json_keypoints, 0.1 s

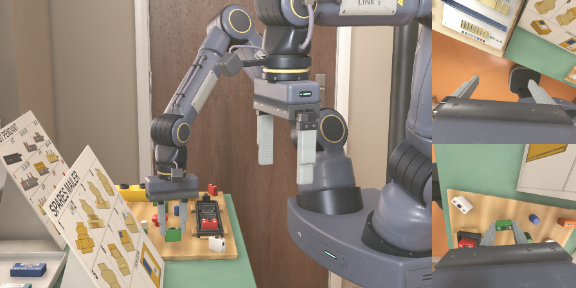R 459 -152 54, 0 1 -100, 100 -6 0, 35. L 449 369 317, 0 0 -100, 0 -100 0, 110. Base. Camera 841 1131 523, -35 -92 -20, -93 36 0
{"right": {"points": [459.2, -153.1, 174.4, 432.0, -150.6, 54.4, 486.5, -154.0, 54.4]}, "left": {"points": [449.7, 369.3, 437.3, 449.5, 304.2, 317.4, 449.4, 434.2, 317.2]}, "base": [0.0, 0.0, 0.000]}

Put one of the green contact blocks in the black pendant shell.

{"right": {"points": [443.1, -165.4, 201.1, 420.8, -162.5, 81.2, 465.3, -166.9, 81.1]}, "left": {"points": [449.9, 369.5, 437.2, 449.6, 304.4, 317.3, 449.6, 434.4, 317.1]}, "base": [-0.2, -0.1, 0.000]}
